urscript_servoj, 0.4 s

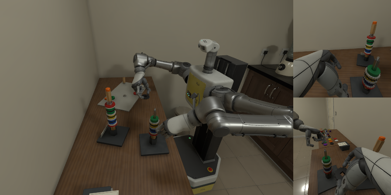R joints 90 44 -55 117 92 -60 63, 513 108 264, -35 35 -87, 72 69 -1, 27, tips 15 21 123, 17 80 124, 7 48 68, -11 47 60. L joints 89 119 -84 118 -63 43 -148, 479 372 230, 8 -49 -87, -99 -16 0, 32, tips 14 -17 123, 16 -84 124, 7 -47 80, -11 -43 71. Torso joints 563. Base. Camera 691 834 710, -21 -83 -52, -97 23 2
servoj([1.5764, 0.7757, -0.9642, 2.0460, 1.6141, -1.0404, 1.1060]) # right
rq_move(190) # right
set_thumb([0.015, 0.021, 0.123]) # right
set_index([0.017, 0.080, 0.124]) # right
set_middle([0.007, 0.048, 0.068]) # right
set_ring([-0.011, 0.047, 0.060]) # right
servoj([1.5461, 2.0786, -1.4674, 2.0611, -1.1031, 0.7541, -2.5756]) # left
rq_move(177) # left
set_thumb([0.014, -0.017, 0.123]) # left
set_index([0.016, -0.084, 0.124]) # left
set_middle([0.007, -0.047, 0.080]) # left
set_ring([-0.011, -0.043, 0.071]) # left
set_torso([0.563])
set_base([0.000, 0.000, 0.0000])

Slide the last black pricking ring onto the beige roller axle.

servoj([1.7263, 0.6020, -1.0612, 1.9901, 1.3381, -1.1100, 1.5719]) # right
rq_move(226) # right
set_thumb([0.015, 0.036, 0.119]) # right
set_index([0.019, 0.065, 0.119]) # right
set_middle([0.007, 0.048, 0.069]) # right
set_ring([-0.011, 0.046, 0.061]) # right
servoj([1.5466, 2.0780, -1.4663, 2.0618, -1.1044, 0.7544, -2.5732]) # left
rq_move(178) # left
set_middle([0.007, -0.047, 0.079]) # left
